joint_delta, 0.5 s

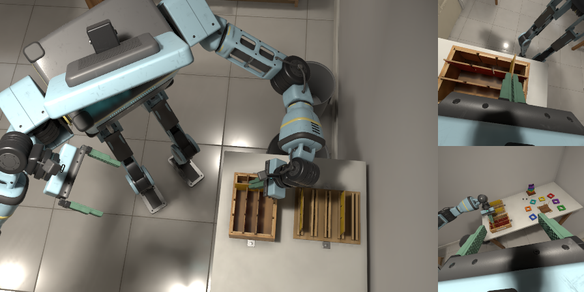R joints 111 57 -24 138 -85 90 42, 374 -190 505, 67 53 -53, 63 -78 2, 110. L joints 82 36 -60 82 -77 96 -91, 474 159 96, -44 -48 -76, -74 67 0, 2. Torso joints 418. Base. Camera 812 -127 1533, -33 18 -93, 59 80 -5

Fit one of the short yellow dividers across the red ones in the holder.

L484492492477485486475498 B500500500
